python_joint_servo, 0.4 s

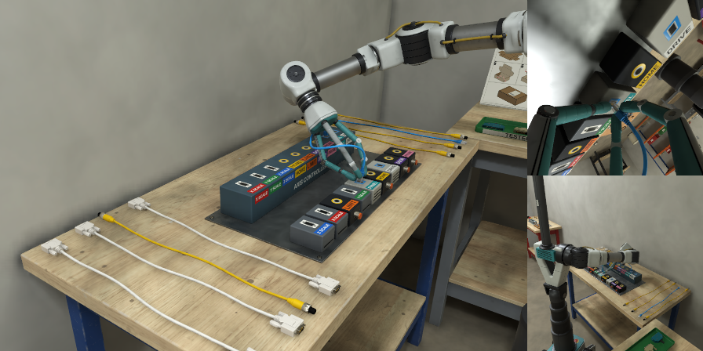R joints 79 39 -99 62 -49 96 44, 484 -127 62, -59 46 -66, -65 21 73, 13, tips 0 -13 199, 10 9 202, -9 7 203. Torso joints 369. Base. Camera 534 947 532, 15 -90 -41, -99 -17 0
arm.servo_j([1.380, 0.677, -1.721, 1.089, -0.863, 1.675, 0.763])
arm.gripper.move(0.013)
arm.move_thumb(0.000, -0.013, 0.199)
arm.move_index(0.010, 0.009, 0.202)
arm.move_middle(-0.009, 0.007, 0.203)
torso.move(0.369)
base.move(0.000, 0.000, 0.000)

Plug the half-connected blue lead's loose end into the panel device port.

arm.servo_j([1.496, 0.794, -1.761, 1.403, -1.049, 1.438, 0.963])
arm.gripper.move(0.010)
arm.move_thumb(0.000, -0.017, 0.200)
arm.move_index(0.006, 0.006, 0.202)
arm.move_middle(-0.005, 0.006, 0.202)
